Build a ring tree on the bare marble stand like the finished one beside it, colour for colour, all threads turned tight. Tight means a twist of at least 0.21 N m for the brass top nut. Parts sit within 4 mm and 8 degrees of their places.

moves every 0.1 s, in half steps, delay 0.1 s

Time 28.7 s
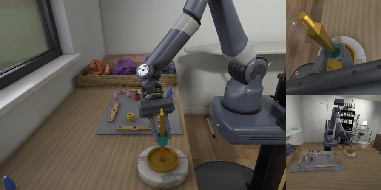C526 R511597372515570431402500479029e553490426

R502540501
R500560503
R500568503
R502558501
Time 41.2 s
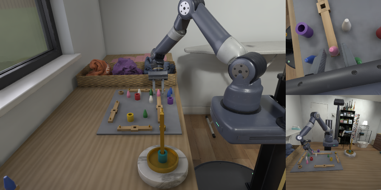C526 R516618503497582443400499505036e555509493

R488446528
R468444521
R449452510
R427462506
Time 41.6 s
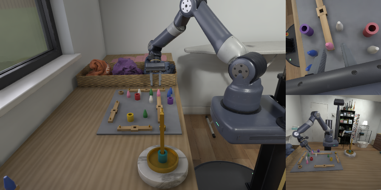C526 R509607508497582443400499505036e555507491

R412472505
R403482503
R403488503500502500500
R406496502
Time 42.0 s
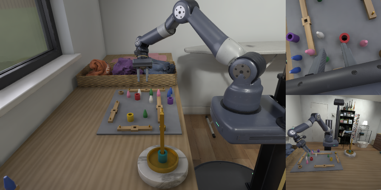C526 R489602509497582443400500505036e546516491

R413506503
R432522502
R450532499
R471538495
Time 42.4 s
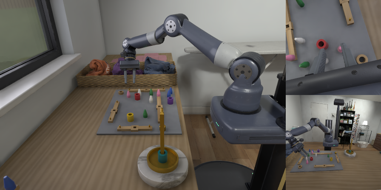C526 R474607509497582443400500505036e537531492

R488534493
R498520496
R500504500
hold
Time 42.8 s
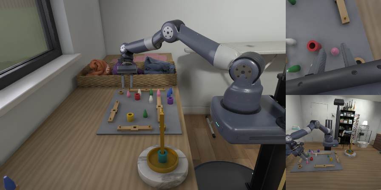C526 R472612508497582443400500505036e535534492

hold
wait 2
R504498498
hold
hold
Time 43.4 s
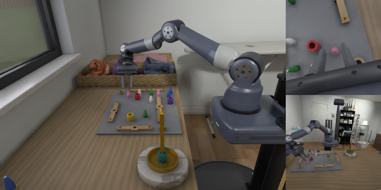C526 R472612508497582443400500505036e535534492

hold
R506512499
R507528501
R507540498
R503542492
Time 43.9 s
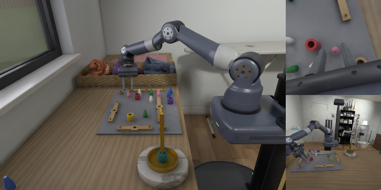C526 R473618508497582443400500505036e535536493

R502538491
R501532493502500501500
R502518494
hold
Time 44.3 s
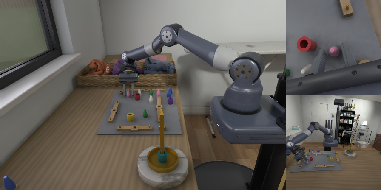C526 R473624507497582443400500505036e534539493

hold
R501498498500500500474
hold
hold
